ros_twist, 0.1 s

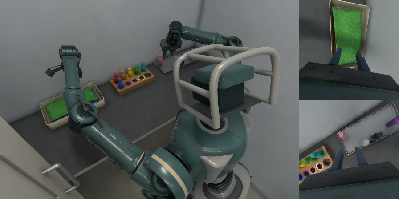R 504 -356 135, 33 -19 -93, -51 -86 0, 37. L 647 189 154, 23 14 -96, 91 -39 16, 44. Base. Camera -73 391 781, 47 -47 -75, -72 -69 -2

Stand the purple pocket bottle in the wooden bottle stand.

right_twist: {linear: {x: -0.035, y: -0.173, z: -0.002}, angular: {x: 0.04, y: 0.02, z: -0.09}}
right_gripper: {position: 0.037}
left_twist: {linear: {x: 0.000, y: 0.000, z: 0.000}, angular: {x: 0.00, y: 0.00, z: 0.00}}
left_gripper: {position: 0.044}
cmd_vel: {linear: {x: 0.000, y: 0.000}, angular: {z: 0.00}}
